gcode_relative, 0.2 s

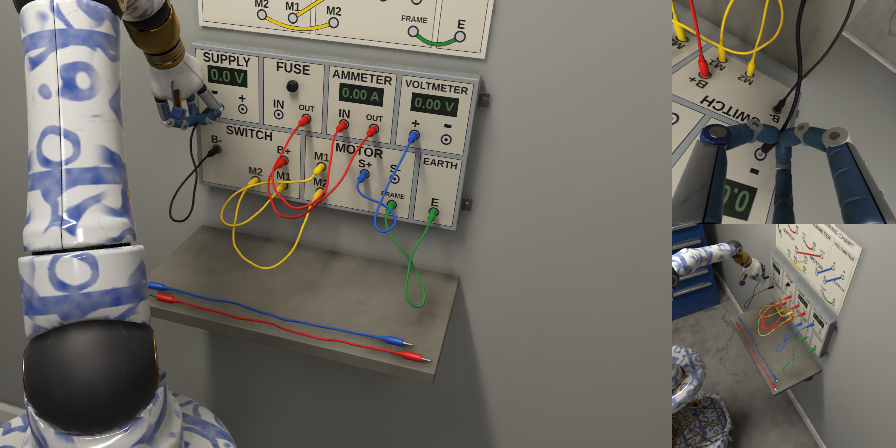R 651 225 1083, 52 1 -85, 1 100 2, 1, tips 0 -14 133, 3 1 134, -8 4 135. Base. Camera -290 -312 1456, 85 25 -47, 30 -95 5

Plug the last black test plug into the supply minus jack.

G91 G1 X2.1 Y-0.1 Z0.6 A0.0 B0.0 C0.0 S0.5
